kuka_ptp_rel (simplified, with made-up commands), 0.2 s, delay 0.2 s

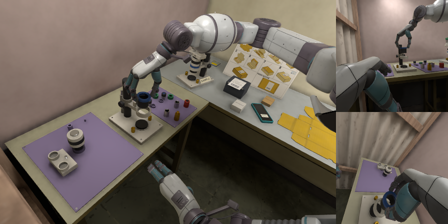R joints 109 62 -82 117 78 -54 12, 681 -181 185, 1 1 -100, 71 70 1, 51, tips 21 22 153, 34 93 154, 9 93 154. L joints 1 12 -12 141 29 -42 9, 458 18 31, 32 -60 -73, -89 9 -46, 119, tips 21 14 152, 30 -130 154, 6 -130 154. Torso joints 421. Base. Camera 402 366 636, 22 -72 -65, -91 -39 13

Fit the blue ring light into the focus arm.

R: PTP_REL {A1 -0.31, A2 -0.03, A3 -0.06, A4 -0.10, A5 -0.23, A6 0.24, A7 -0.05}
R: GRIP(36.3)
